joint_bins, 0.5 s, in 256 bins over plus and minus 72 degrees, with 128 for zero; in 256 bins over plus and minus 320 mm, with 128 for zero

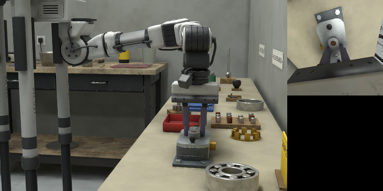R joints 2 100 95 81 80 87 8, 676 -401 921, 0 0 -100, -100 0 0, 28. Torso joints 619. Base. Camera 738 -1409 1167, -18 97 -16, 98 18 0

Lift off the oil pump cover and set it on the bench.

128 130 127 128 127 130 128 1 128 128 128 128
